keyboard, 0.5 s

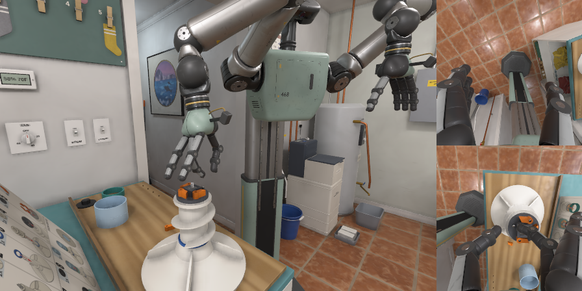R -28 159 490, 14 99 -10, -63 1 -78, 27, tips 0 -23 145, 23 101 130, 0 21 146, -23 102 129. L 531 13 652, 0 100 0, -96 0 -29, 126, tips 0 76 145, 23 -74 147, 0 -74 147, -23 -74 147. Base. Camera 425, 0 20 98, 100 1 0

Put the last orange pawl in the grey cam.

R> a3 r3 w4
